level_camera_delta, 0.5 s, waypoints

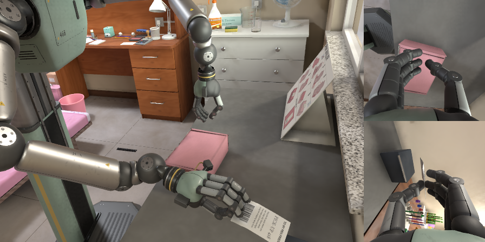R 75 509 479, 85 18 -49, 16 -98 -9, 0, tips 0 -7 142, 23 13 146, 0 7 142, -23 13 146. L 46 537 966, -1 100 0, 96 1 -27, 5, tips 0 11 142, 23 -13 145, 0 -12 146, -23 -13 146. Base. Camera 1439, -5 49 87, 100 10 0

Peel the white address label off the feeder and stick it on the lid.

R450498603501498502500t500507497i500500500m500493497r500500500 L502503478487509501505t500504503i500500501m500499501r500500501 B500500500
